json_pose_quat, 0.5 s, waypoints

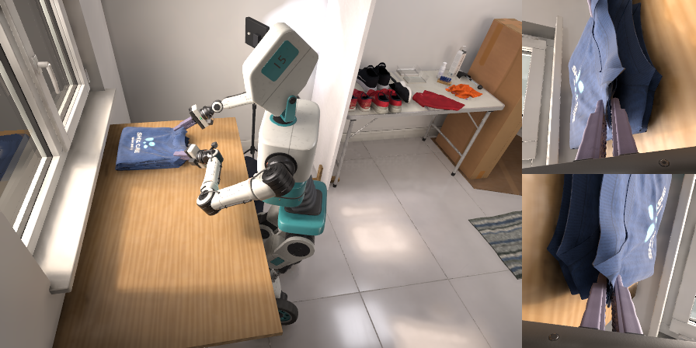R 659 -357 818, 80 34 -49, 46 17 87, 8. L 584 -154 819, 86 -34 -38, -45 -17 -87, 8. Base. Camera 0 1102 1951, 9 -73 -68, -98 -17 5
{"right": {"position": [0.659, -0.357, 0.818], "rotation": [0.273, 0.484, 0.713, 0.427], "gripper": 0.008}, "left": {"position": [0.584, -0.154, 0.819], "rotation": [0.232, -0.572, 0.602, -0.506], "gripper": 0.008}, "base": [0.000, 0.000, 0.000]}

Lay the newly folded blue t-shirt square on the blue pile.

{"right": {"position": [0.659, -0.357, 0.820], "rotation": [0.272, 0.484, 0.713, 0.429], "gripper": 0.026}, "left": {"position": [0.583, -0.155, 0.821], "rotation": [0.233, -0.573, 0.603, -0.504], "gripper": 0.026}}
